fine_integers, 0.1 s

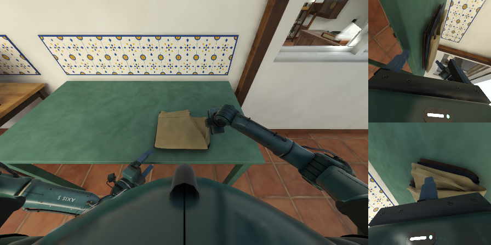R 532 -131 886, 50 10 -86, -85 -14 -51, 0. L 355 153 855, 86 -46 -23, 20 -12 97, 99. Base. Head 0 48. Camera 108 0 1382, 67 0 -74, 0 -100 0
53221,-13092,88597,-20472,17351,-4585,0,35514,15310,85526,16088,9547,7706,9864,0,0,0,16,8380

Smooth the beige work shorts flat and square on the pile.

53223,-12992,88298,-20485,17354,-4566,0,35507,15303,85525,16088,9546,7706,9864,-4,-13,0,16,8378
